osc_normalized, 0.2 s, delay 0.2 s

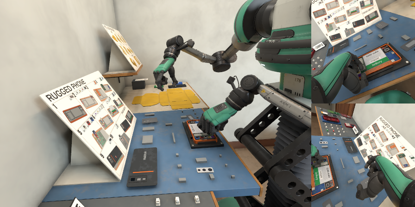R 407 -202 169, -10 12 -99, 74 67 0, 36, tips 15 12 112, 15 82 113, 7 43 74, -10 40 67, -21 39 59. L 264 -55 25, 1 -22 -98, -100 -4 0, 4, tips 17 -33 106, 18 -60 107, 7 -43 74, -10 -40 65, -22 -41 58. Base. Camera 446 508 349, 3 -95 -32, -100 0 -8

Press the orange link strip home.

[0.000, 0.000, 0.000, 0.000, 0.000, 0.000, 0.26, 0.000, 0.000, 0.000, 0.000, 0.000, 0.000, 0.000, 0.000, 0.000, 0.000, 0.000, 0.000, 0.000, 0.000, 0.000, 0.000, 0.000, 0.005, 0.000, -0.001, 0.014, 0.92, 0.000, 0.000, 0.000, 0.000, 0.000, 0.000, 0.000, 0.000, 0.000, 0.000, 0.000, 0.000, 0.000, 0.000, 0.000, 0.000, 0.000, 0.000]
